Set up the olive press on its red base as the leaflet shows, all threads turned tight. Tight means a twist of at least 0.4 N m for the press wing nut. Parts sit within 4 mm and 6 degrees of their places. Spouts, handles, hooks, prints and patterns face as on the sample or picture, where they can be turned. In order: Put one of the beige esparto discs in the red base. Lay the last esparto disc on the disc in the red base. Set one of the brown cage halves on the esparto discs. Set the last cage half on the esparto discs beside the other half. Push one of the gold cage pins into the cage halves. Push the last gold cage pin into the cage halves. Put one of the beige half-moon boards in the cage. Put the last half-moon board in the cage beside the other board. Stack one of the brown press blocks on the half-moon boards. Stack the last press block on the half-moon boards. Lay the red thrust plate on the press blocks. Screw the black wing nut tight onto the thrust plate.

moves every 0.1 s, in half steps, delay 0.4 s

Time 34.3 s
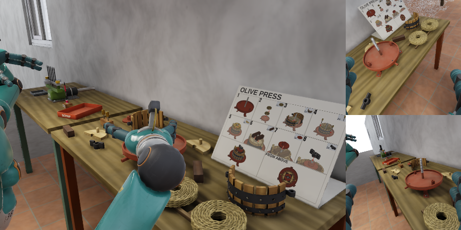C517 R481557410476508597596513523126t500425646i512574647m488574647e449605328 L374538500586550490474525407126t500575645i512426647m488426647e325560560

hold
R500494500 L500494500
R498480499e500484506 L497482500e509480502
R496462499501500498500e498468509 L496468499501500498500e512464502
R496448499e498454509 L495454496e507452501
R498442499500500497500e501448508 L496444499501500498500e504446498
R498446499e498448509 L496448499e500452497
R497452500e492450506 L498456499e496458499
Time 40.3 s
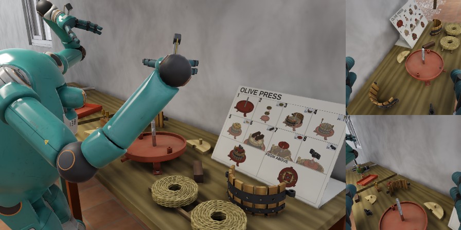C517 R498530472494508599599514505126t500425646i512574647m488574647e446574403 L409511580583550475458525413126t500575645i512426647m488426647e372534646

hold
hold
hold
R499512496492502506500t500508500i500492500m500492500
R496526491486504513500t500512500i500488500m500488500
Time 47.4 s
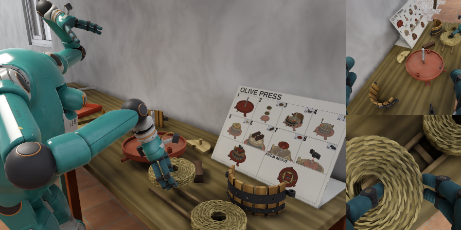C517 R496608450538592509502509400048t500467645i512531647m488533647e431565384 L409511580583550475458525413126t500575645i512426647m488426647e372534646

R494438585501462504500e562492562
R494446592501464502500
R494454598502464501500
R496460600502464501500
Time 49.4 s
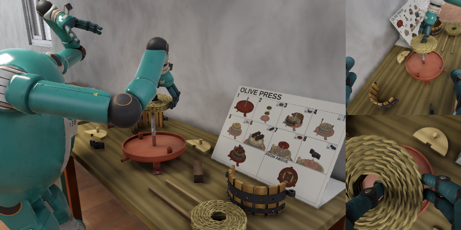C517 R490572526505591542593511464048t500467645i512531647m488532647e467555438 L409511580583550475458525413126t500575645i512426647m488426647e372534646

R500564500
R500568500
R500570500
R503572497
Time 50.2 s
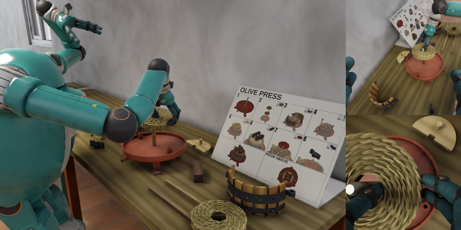C517 R491594526505591542593512464047t500467645i512530647m488532647e463567435 L409511580583550475458525413126t500575645i512426647m488426647e372534646

R504542501e488524505
R505528503
R505522503
hold
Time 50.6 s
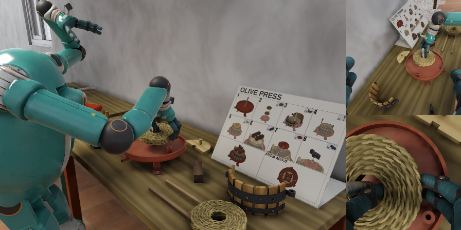C517 R491607526505591542593512464047t500467645i512530647m488532647e461572434 L409511580583550475458525413126t500575645i512426647m488426647e372534646

R502504499
hold
hold
Rt500505499i500497499m500497499
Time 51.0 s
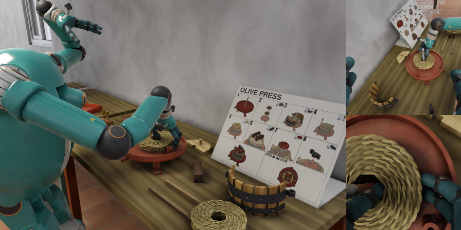C517 R491614527505590542593512464047t500466645i512530647m488531647e459576435 L409511580583550475458525413126t500575645i512426647m488426647e372534646

Rt500501500i500499500m500499500
Rt500499500i500501500m500502500
Rt500498500i500503500m500503500
Rt500497500i500504500m500504500
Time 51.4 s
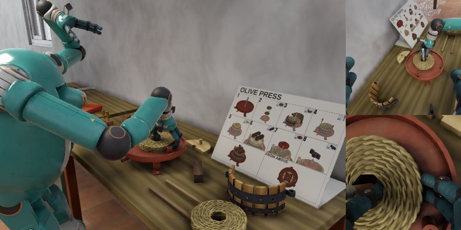C517 R491614527505590542593511464048t500466645i512530647m488532647e459576435 L409511580583550475458525413126t500575645i512426647m488426647e372534646

Rt500497500i500504500m500504500
Rm500504500
Rt500499500
hold
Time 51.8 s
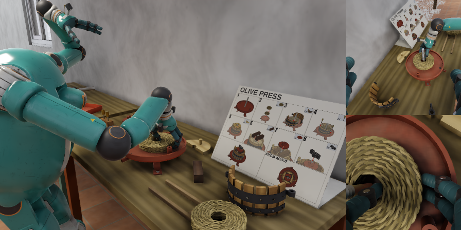C517 R492614527505591542593511464051t500464646i512532647m488533647e459576435 L409511580583550475458525413126t500575645i512426647m488426647e372534646

Rm500502500
R500498500499500504500
R502496501496500514500
R506494502494498521500i500502500
R508492502492498529500
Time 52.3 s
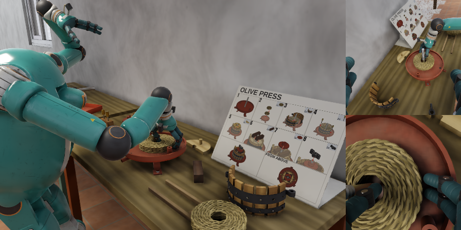C517 R492614527505591542593511464058t500462646i512535647m488537647e459576435 L409511580583550475458525413126t500575645i512426647m488426647e372534646

R508490502489496532500m500499500
R510490503489494534500
R508492502491492535500
R508494502491490535500
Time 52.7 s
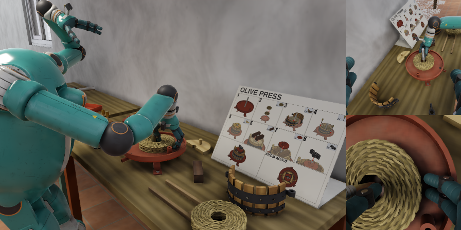C517 R492613527495592539591521464059t500462646i512536647m488538647e460574438 L409511580583550475458525413126t500575645i512426647m488426647e372534646

R508494500491490533500
R510494501492492531500
R506496500493492527500
R499498502494494521500
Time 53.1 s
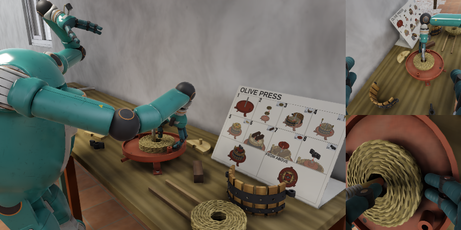C517 R493611527469590531585541466059t500462646i512537647m488538647e464568449 L409511580583550475458525413126t500575645i512426647m488426647e372534646

R493500504496496514500
R486498505
R486498505499500502500
R492502500
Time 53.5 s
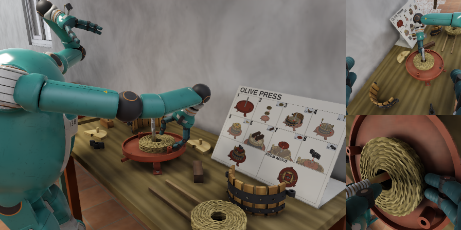C517 R494610527448582524576557469059t500462646i512537647m488537647e464560467 L409511580583550475458525413126t500575645i512426647m488426647e372534646

R498500499
hold
hold
R512482495t500495500i500505500m500504500
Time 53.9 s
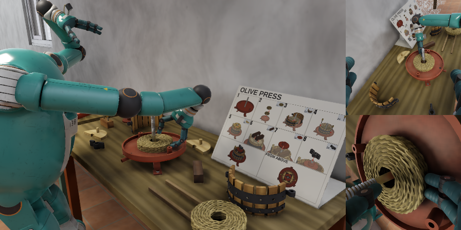C517 R491609528444580522573561469059t500462646i512537647m488537647e464559471 L409511580583550475458525413126t500575645i512426647m488426647e372534646

R523462490
R529448477497504497500m500504500
R529450460491510494500t500499500
R524460442487516488500
R515472429485520486500
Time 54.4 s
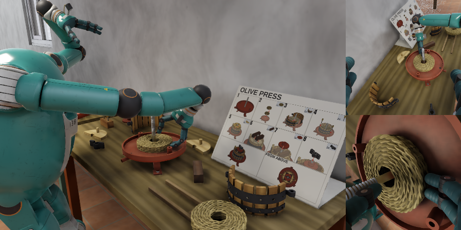C517 R492608527444580522573561469060t500461646i512538647m488538647e464558471 L409511580583550475458525413126t500575645i512426647m488426647e372534646

R509480420483524485500e513494381
R510482418483528485500e506480388
R510482416483528485500e497482396
R510484416486528484500e491488404
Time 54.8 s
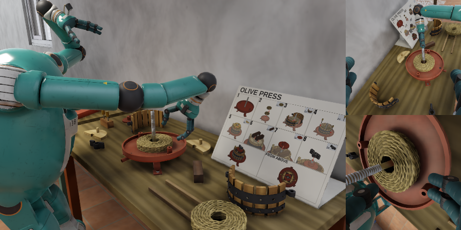C517 R499597517451585521574553458067t500457646i512542647m488541647e467554457 L409511580583550475458525413126t500575645i512426647m488426647e372534646

R513486414486528484500e485490411
R516484411488528482500
R514490409490530483500
R515492407490530483500
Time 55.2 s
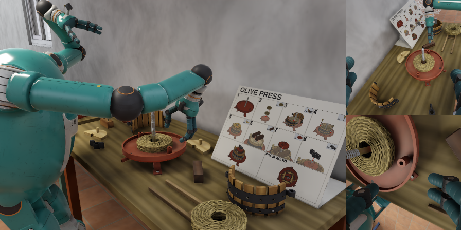C517 R501594501464591519570540440067t500457646i512542647m488542647e468551439 L409511580583550475458525413126t500575645i512426647m488426647e372534646

R515496405490530483500
R518498403493530481500
R518502403495530482500
R518508401495530482500
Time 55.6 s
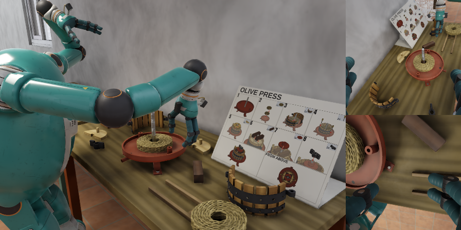C517 R504591482481597517559525423067t500457646i512542646m488542647e464548420 L409511580583550475458525413126t500575645i512426647m488426647e372534647

R518516403497530481500
R518520403497530481500e446502440
R516524403499530481500e445504444
R517528405499530479500
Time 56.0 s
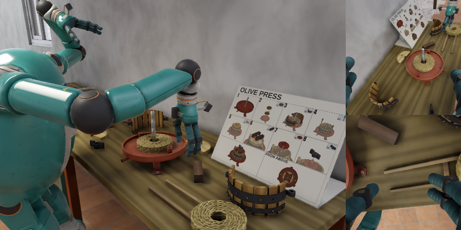C517 R508591461498599514542514410067t500457646i512542646m488542647e455546403 L409511580583550475458525413126t500575645i512426647m488426647e372534646

R517536405501530480500
R517534405503530480500
R515538405503530480500
R514540411505528481500
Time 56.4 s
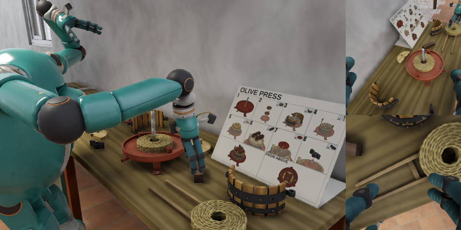C517 R513596437517598511519507402067t500457646i512542646m488542647e440545387 L409511580583550475458525413126t500575645i512426647m488426647e372535647

R512534425505522483500
R509526444504516486500
R506514471502510492500
R503506490
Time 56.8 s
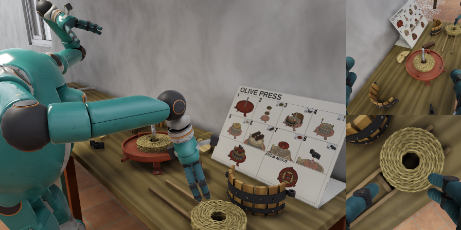C517 R516603420532595508501508400067t500457646i512542646m488542647e432544380 L409511580583550475458525413126t500575645i512426647m488426647e372534646

hold
hold
hold
hold
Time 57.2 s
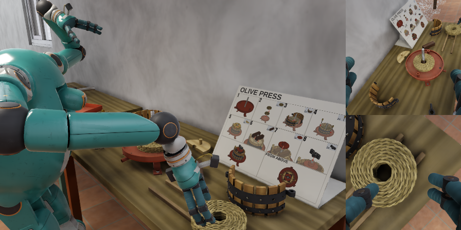C517 R519608407541591506489512401067t500457646i512542646m488542647e426544376 L409511580583550475458525413126t500575645i512426647m488426647e372534646

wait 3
R510524501
R520548501
R524558502
R524554502
R520548503
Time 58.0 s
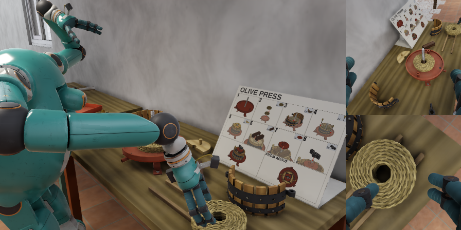C517 R519609407542591506489511401067t500457646i512542646m488542647e426544376 L409511580583550475458525413126t500575645i512426647m488426647e372534646

R516538502
R510520501
hold
hold
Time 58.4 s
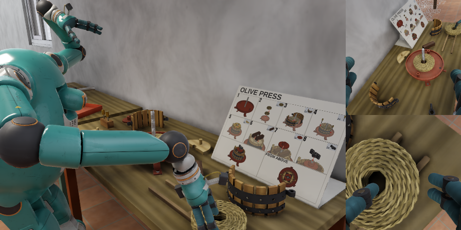C517 R524621408541591506489511401067t500457646i512542646m488542647e430552380 L409511580583550475458525413126t500575645i512426647m488426647e372534646

hold
hold
hold
hold
R501500498
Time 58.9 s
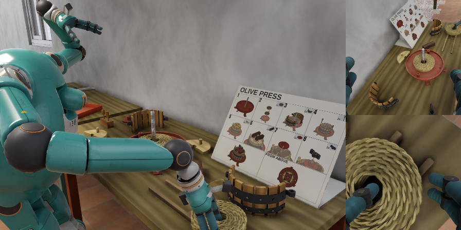C517 R526624408542591506489511401067t500457646i512542646m488542647e432555382 L409511580583550475458525413126t500575645i512426647m488426647e372534646

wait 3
Rt500505500i500495500m500495500
hold
Rt500505500i500495500m500495500
Rt500505500i500495500m500495500
Rt500505500i500495500m500495500
Rt500505500i500495500m500495500
